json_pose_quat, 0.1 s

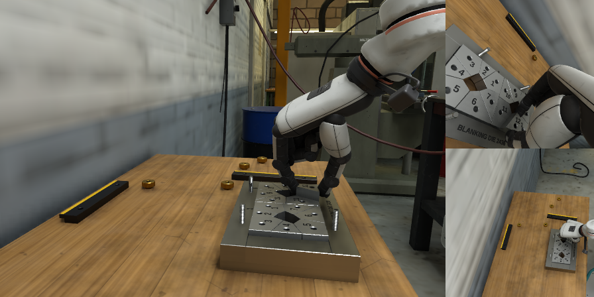R 469 37 65, -7 -34 -94, 97 -24 2, 15, tips 22 40 177, 22 90 179, 10 64 89, -15 61 79, -31 60 72. Base. Camera 520 618 243, 16 -97 -20, -99 -16 1
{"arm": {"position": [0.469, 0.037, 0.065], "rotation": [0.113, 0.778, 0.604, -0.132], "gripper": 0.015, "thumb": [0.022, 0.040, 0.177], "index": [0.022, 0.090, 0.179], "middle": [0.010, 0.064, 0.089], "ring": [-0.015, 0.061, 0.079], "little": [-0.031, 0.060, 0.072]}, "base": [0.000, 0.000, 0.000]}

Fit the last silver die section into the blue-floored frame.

{"arm": {"position": [0.468, 0.037, 0.060], "gripper": 0.000, "thumb": [0.023, 0.058, 0.173], "index": [0.025, 0.073, 0.173], "ring": [-0.015, 0.061, 0.080]}}
